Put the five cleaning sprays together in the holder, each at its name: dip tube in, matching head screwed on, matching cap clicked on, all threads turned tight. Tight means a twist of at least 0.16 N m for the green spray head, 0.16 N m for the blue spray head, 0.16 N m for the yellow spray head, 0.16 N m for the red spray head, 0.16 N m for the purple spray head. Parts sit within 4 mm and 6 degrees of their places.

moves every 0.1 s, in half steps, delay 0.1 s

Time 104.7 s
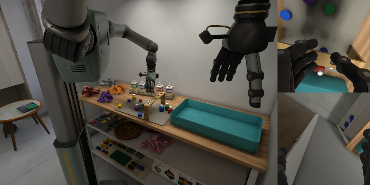C524 R561543344499600501498499600126t500425645i523574647m500574647r477574647e488457327 L521626529500600498540502592022t500521645i523481647m500481647r477481647e475524579

L494500416501500497500
L495506445
L495512470e533504483
L496510489e518502490
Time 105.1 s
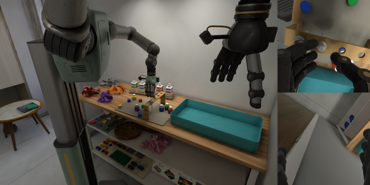C524 R561543344499600501498499600126t500425645i523574647m500574647r477574647e488457327 L520628516501600499540501592022t500521645i523481647m500481647r477481647e485527574

hold
hold
hold
L497500499
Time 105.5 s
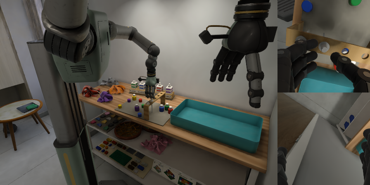C524 R561543345499600501498499600126t500425645i523574647m500574647r477574647e488457327 L520628515501600499540501592022t500521645i523481647m500481647r477481647e486527574

hold
L498506501
L498522501
L498530501
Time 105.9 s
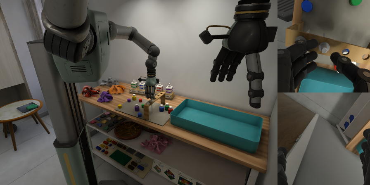C524 R561543344499600501498499600126t500425645i523574647m500574647r477574647e488457327 L520630515501600499540501592022t500521645i523481647m500481647r477481647e486528574

L498530501
L498520501
L496510501
hold
